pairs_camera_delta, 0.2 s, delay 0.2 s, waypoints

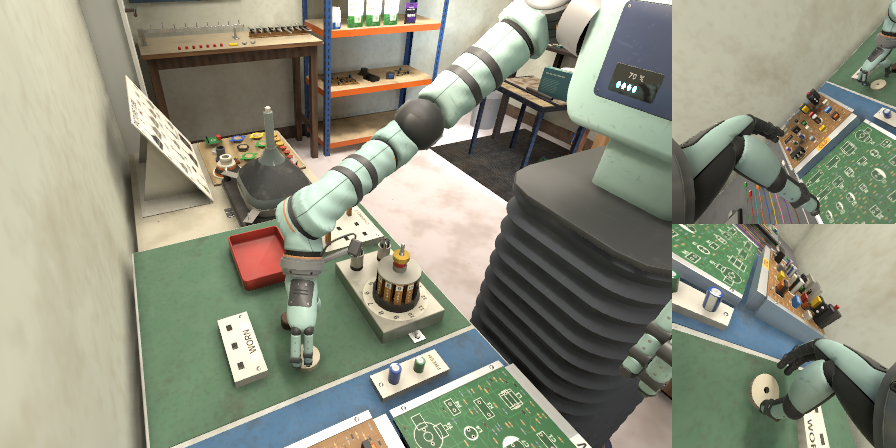R -46 188 625, -2 80 59, -11 59 -80, 45, tips 13 10 104, 20 67 105, 5 68 105. L 258 92 299, -2 81 59, 90 -24 35, 81, tips 13 10 103, 18 -89 104, 3 -90 105. Base. Camera 562, 2 -81 -59

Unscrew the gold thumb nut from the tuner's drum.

R: position x=+22 y=-84 z=-37 rotation rx=-0.1 ry=+5.1 rz=+3.8 grip=-10 thumb thumb_x=+1 thumb_y=+4 thumb_z=+0 index index_x=+0 index_y=-4 index_z=+0 middle middle_x=+0 middle_y=-4 middle_z=+0 | L: position x=+0 y=-1 z=+0
